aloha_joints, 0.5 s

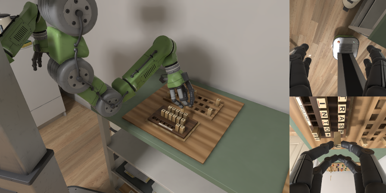R joints 35 -11 31 97 96 139 104, 316 -512 122, -19 -44 -87, 91 -41 1, 12, tips 19 -14 146, 18 14 146, -18 6 146, -18 -6 146. L joints -10 -55 93 79 107 162 -153, 359 147 192, 0 0 -100, 0 -100 0, 126, tips 18 74 147, 18 -74 147, -18 -74 147, -18 74 147. Torso joints 795. Base. Camera -405 -518 665, 79 21 -58, 24 -97 -2
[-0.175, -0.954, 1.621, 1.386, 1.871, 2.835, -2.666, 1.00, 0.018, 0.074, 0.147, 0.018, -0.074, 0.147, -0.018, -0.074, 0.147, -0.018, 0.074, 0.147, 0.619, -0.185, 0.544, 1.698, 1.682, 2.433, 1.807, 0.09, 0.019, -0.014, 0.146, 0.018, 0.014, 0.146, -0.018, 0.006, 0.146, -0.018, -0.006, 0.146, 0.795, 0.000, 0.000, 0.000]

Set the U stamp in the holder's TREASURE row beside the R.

[-0.175, -0.950, 1.620, 1.384, 1.872, 2.835, -2.666, 1.00, 0.018, 0.074, 0.147, 0.018, -0.074, 0.147, -0.018, -0.074, 0.147, -0.018, 0.074, 0.147, 0.648, -0.387, 0.506, 1.905, 1.729, 2.375, 1.840, 0.00, 0.019, -0.009, 0.144, 0.018, 0.006, 0.144, -0.018, -0.002, 0.143, -0.018, 0.002, 0.143, 0.795, 0.000, 0.000, 0.000]
